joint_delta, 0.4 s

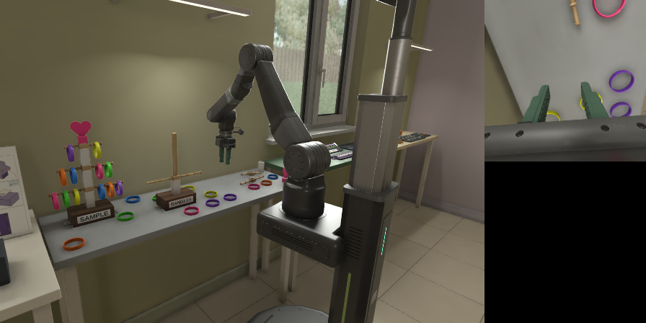R joints 9 46 77 4 58 90, 585 -140 135, -2 7 -100, -98 20 3, 43. Torso joints 451. Base. Camera -394 853 522, 63 -73 -27, -75 -66 3

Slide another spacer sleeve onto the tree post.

R541560464290484595500
